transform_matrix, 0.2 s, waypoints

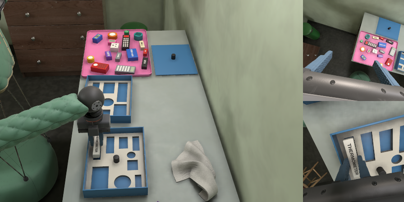R 589 -590 53, 0 0 -100, 100 -8 0, 23. L 584 384 479, 43 0 -90, 0 -100 0, 110. Base. Camera 659 -1447 966, 12 75 -65, 99 -14 2
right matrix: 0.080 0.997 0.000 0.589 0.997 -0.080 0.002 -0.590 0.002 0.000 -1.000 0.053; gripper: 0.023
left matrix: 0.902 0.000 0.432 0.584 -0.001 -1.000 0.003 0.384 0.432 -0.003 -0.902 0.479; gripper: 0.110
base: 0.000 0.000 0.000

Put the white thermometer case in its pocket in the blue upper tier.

right matrix: 0.080 0.997 -0.003 0.589 0.997 -0.080 -0.001 -0.590 -0.002 -0.003 -1.000 0.039; gripper: 0.000
left matrix: 0.905 0.000 0.426 0.583 0.001 -1.000 -0.001 0.383 0.426 0.001 -0.905 0.479
